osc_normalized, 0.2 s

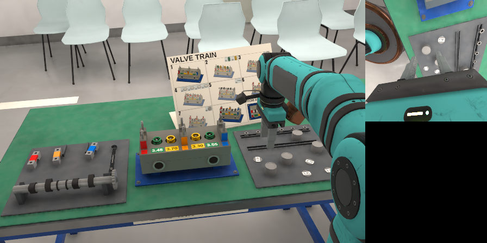R 549 2 916, 0 1 -100, 99 10 0, 48. Camera -269 224 1500, 85 3 -53, 0 -100 -5

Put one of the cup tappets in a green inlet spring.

[-0.013, -0.061, -0.222, 0.000, 0.000, 0.000, 0.14]
